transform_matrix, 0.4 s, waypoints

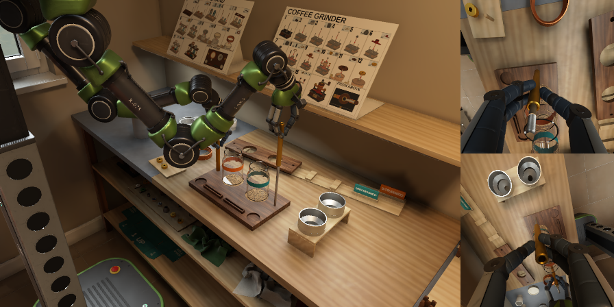R 509 -511 1127, -4 0 -100, -97 22 4, 4, tips 0 -10 145, 12 10 147, -12 12 146. L 510 -220 962, -3 0 -100, 98 -22 -3, 4, tips 0 10 145, 12 -11 146, -12 -11 146. Base. Camera -253 -1091 1623, 59 62 -52, 73 -68 0
right matrix: -0.223 -0.974 -0.043 0.509 -0.975 0.224 -0.004 -0.511 0.014 0.041 -0.999 1.127; gripper: 0.004; thumb: 0.000 -0.010 0.145; index: 0.012 0.010 0.147; middle: -0.012 0.012 0.146
left matrix: 0.218 0.975 -0.031 0.510 0.976 -0.218 -0.003 -0.220 -0.009 -0.030 -1.000 0.962; gripper: 0.004; thumb: 0.000 0.010 0.145; index: 0.012 -0.011 0.146; middle: -0.012 -0.011 0.146
base: 0.000 0.000 0.000

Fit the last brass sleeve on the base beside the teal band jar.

right matrix: -0.223 -0.974 -0.044 0.509 -0.975 0.224 -0.007 -0.511 0.016 0.042 -0.999 1.024; gripper: 0.000; thumb: 0.000 -0.001 0.142; index: 0.012 0.000 0.143; middle: -0.012 0.003 0.142
left gripper: 0.000; thumb: 0.000 0.002 0.141; index: 0.012 -0.003 0.143; middle: -0.012 -0.004 0.143
